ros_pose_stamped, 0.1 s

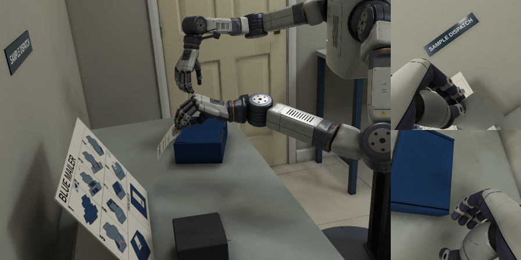R 591 -171 981, -13 -20 -97, 52 82 -24, 46, tips 15 17 125, 21 78 125, 4 77 126, -12 78 122, -27 80 109. L 619 267 1009, 82 1 -57, -57 0 -82, 0, tips 15 -41 124, 21 -52 126, 4 -50 125, -13 -47 122, -27 -49 110. Base. Camera 514 1348 1440, 6 -92 -39, -100 -2 -9
right_pose: {position: {x: 0.5913, y: -0.1706, z: 0.9812}, orientation: {x: -0.275, y: -0.954, z: 0.116, w: 0.035}}
right_gripper: {position: 0.0462}
right_thumb: {thumb_x: 0.0155, thumb_y: 0.0167, thumb_z: 0.1249}
right_index: {index_x: 0.0209, index_y: 0.0782, index_z: 0.1249}
right_middle: {middle_x: 0.0041, middle_y: 0.0775, middle_z: 0.1255}
right_ring: {ring_x: -0.0122, ring_y: 0.0779, ring_z: 0.1216}
right_little: {little_x: -0.0274, little_y: 0.0800, little_z: 0.1093}
left_pose: {position: {x: 0.6193, y: 0.2667, z: 1.0092}, orientation: {x: -0.628, y: 0.625, z: -0.325, w: 0.329}}
left_gripper: {position: 0.0000}
left_thumb: {thumb_x: 0.0154, thumb_y: -0.0405, thumb_z: 0.1237}
left_index: {index_x: 0.0208, index_y: -0.0517, index_z: 0.1256}
left_middle: {middle_x: 0.0041, middle_y: -0.0504, middle_z: 0.1250}
left_ring: {ring_x: -0.0128, ring_y: -0.0472, ring_z: 0.1215}
left_little: {little_x: -0.0274, little_y: -0.0493, little_z: 0.1096}
base: {forward: 0.0000, left: 0.0000, turn_left: 0.000}

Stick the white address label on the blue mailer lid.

right_pose: {position: {x: 0.5912, y: -0.1705, z: 0.9808}, orientation: {x: -0.276, y: -0.954, z: 0.115, w: 0.035}}
right_gripper: {position: 0.0458}
right_thumb: {thumb_x: 0.0155, thumb_y: 0.0164, thumb_z: 0.1249}
right_index: {index_x: 0.0209, index_y: 0.0780, index_z: 0.1249}
right_middle: {middle_x: 0.0039, middle_y: 0.0776, middle_z: 0.1255}
right_ring: {ring_x: -0.0122, ring_y: 0.0781, ring_z: 0.1216}
right_little: {little_x: -0.0273, little_y: 0.0802, little_z: 0.1093}
left_pose: {position: {x: 0.6097, y: 0.2041, z: 1.0093}, orientation: {x: -0.620, y: 0.634, z: -0.329, w: 0.325}}
left_thumb: {thumb_x: 0.0164, thumb_y: -0.0547, thumb_z: 0.1186}
left_index: {index_x: 0.0198, index_y: -0.0436, index_z: 0.1219}
left_middle: {middle_x: 0.0044, middle_y: -0.0456, middle_z: 0.1227}
left_ring: {ring_x: -0.0128, ring_y: -0.0471, ring_z: 0.1215}
left_little: {little_x: -0.0273, little_y: -0.0493, little_z: 0.1096}
